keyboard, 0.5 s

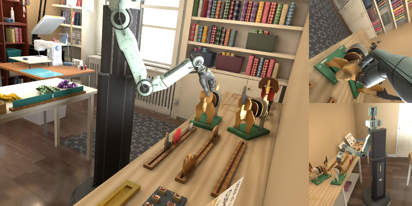R 392 391 1502, 37 91 -18, 47 -2 88, 3, tips 20 45 148, 31 67 149, 9 67 149, -14 52 68. Base. Camera 632, 3 31 95, 99 -11 0

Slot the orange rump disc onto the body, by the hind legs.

> a1 r2 s2 z3 thumb -3 -24 9 index 3 13 4 middle 2 15 7
